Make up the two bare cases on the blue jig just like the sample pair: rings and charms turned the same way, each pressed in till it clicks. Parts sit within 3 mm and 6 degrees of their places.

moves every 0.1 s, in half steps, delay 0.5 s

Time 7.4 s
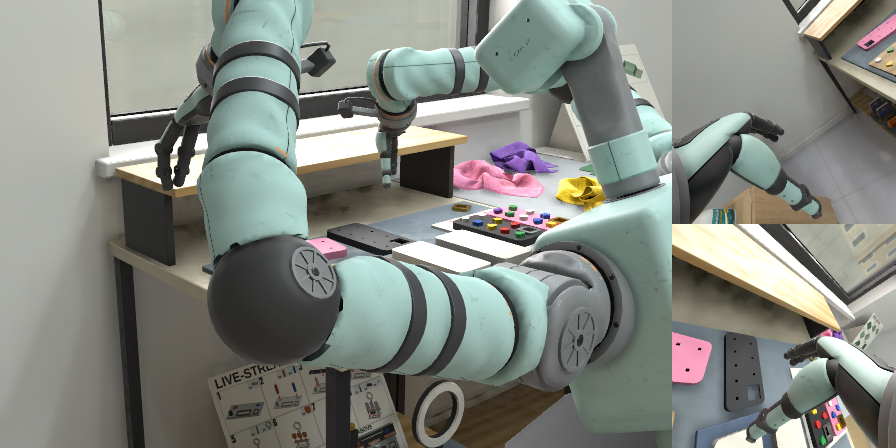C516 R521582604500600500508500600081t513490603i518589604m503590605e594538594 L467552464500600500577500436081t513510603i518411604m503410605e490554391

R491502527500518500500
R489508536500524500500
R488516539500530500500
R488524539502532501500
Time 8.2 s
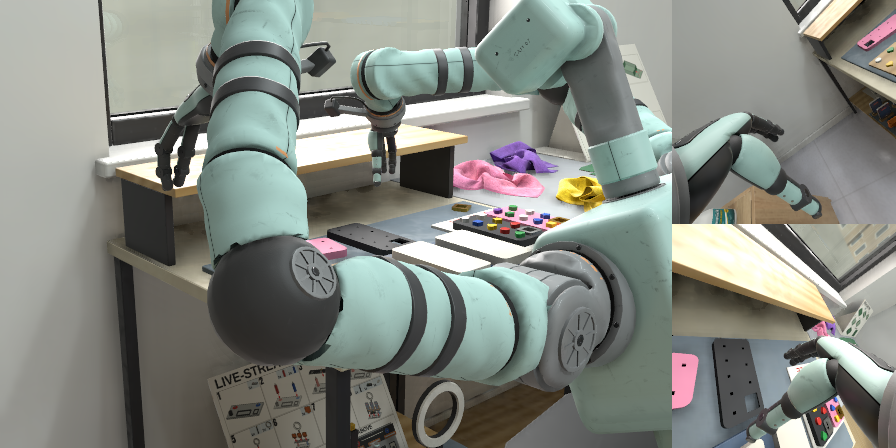C516 R518584612501600499528501596081t513490603i518589604m503590605e587539592 L467552464500600500577500436081t513510603i518411604m503410605e490554391

R499548511500532500500
R500546506502530501500
R501540504502526501500e465526485
R504534501500522500500e468518482
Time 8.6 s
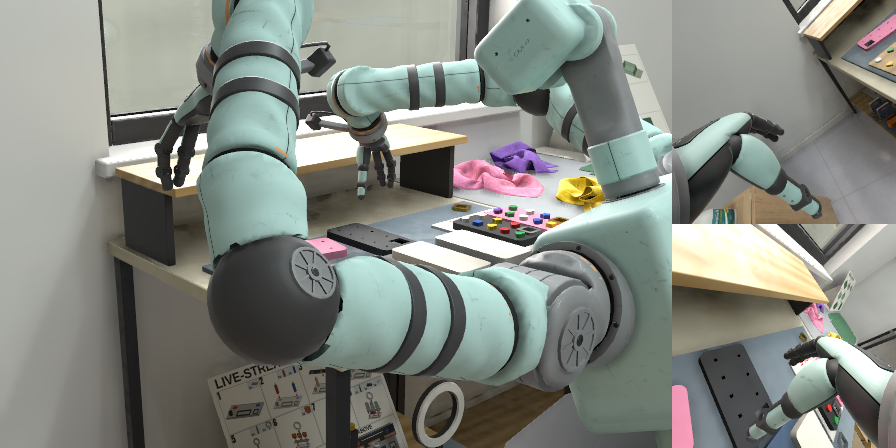C516 R515593619500600500552500586081t513490603i518589604m503590605e578544589 L467552464500600500577500436081t513510603i518411604m503410605e490554391

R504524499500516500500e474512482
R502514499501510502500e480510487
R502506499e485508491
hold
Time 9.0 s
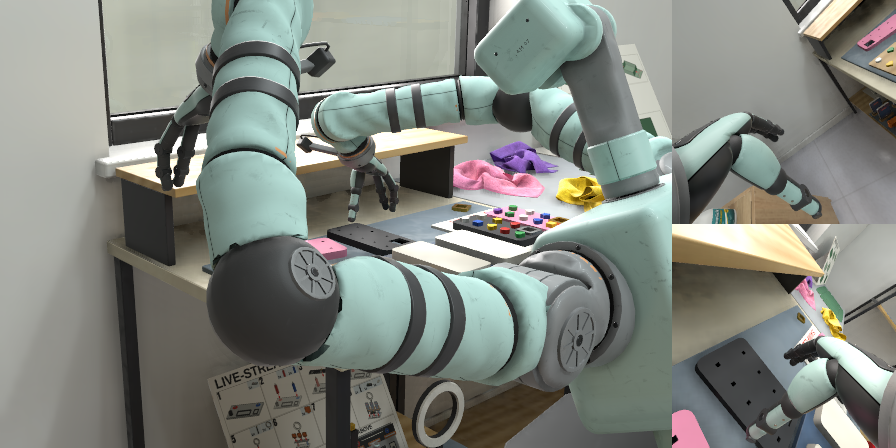C516 R515604621500600500570500571081t513490603i518589604m503590605e571550586 L467552464500600500577500436081t513510603i518411604m503410605e490554391

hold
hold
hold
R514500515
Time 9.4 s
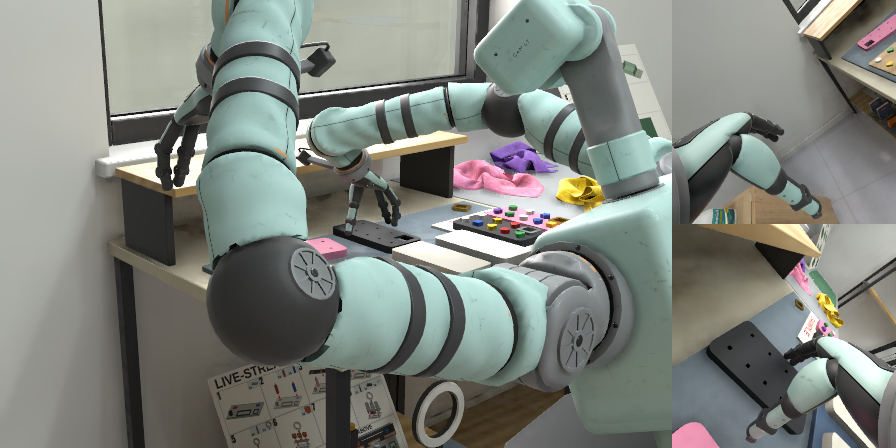C516 R514608621500600500576500565081t513490603i518589604m503590605e567550584 L467552464500600500577500436081t513510603i518411604m503410605e490554391

R522500529500498500500
R521500532
R517500524500498500500
R512498513
hold
